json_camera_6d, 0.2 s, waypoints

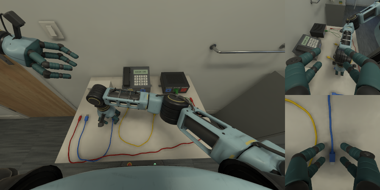R -182 143 555, 0 65 76, -100 0 0, 33, tips 19 -25 131, 19 25 131, -19 26 131, -19 -25 131. L -248 -101 324, 81 25 53, 16 78 -61, 51, tips 19 33 131, 19 -34 131, -19 -34 131, -19 34 131. Base. Head -2 53. Camera 571, 0 -60 -80
{"right": {"position": [-0.182, 0.143, 0.555], "rotation": [0.001, 0.759, -0.651, -1.000, 0.001, 0.000], "gripper": 0.033, "thumb": [0.019, -0.025, 0.131], "index": [0.019, 0.025, 0.131], "middle": [-0.019, 0.026, 0.131], "ring": [-0.019, -0.025, 0.131]}, "left": {"position": [-0.248, -0.101, 0.324], "rotation": [0.561, -0.579, -0.592, 0.157, 0.776, -0.611], "gripper": 0.051, "thumb": [0.019, 0.033, 0.131], "index": [0.019, -0.034, 0.131], "middle": [-0.019, -0.034, 0.131], "ring": [-0.019, 0.034, 0.131]}, "base": [0.000, 0.000, 0.000], "head": [-0.030, 0.925]}

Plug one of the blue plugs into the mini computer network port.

{"right": {"position": [-0.181, 0.155, 0.573], "rotation": [-0.013, 0.756, -0.654, -1.000, -0.010, 0.009], "gripper": 0.024, "thumb": [0.019, -0.020, 0.131], "index": [0.019, 0.020, 0.131], "middle": [-0.019, 0.020, 0.131], "ring": [-0.019, -0.020, 0.131]}, "left": {"position": [-0.248, -0.101, 0.324], "rotation": [0.561, -0.578, -0.592, 0.157, 0.777, -0.610], "gripper": 0.051, "thumb": [0.019, 0.034, 0.131], "index": [0.019, -0.034, 0.131], "middle": [-0.019, -0.034, 0.131], "ring": [-0.019, 0.034, 0.131]}, "base": [0.000, 0.000, 0.000], "head": [-0.032, 0.923]}
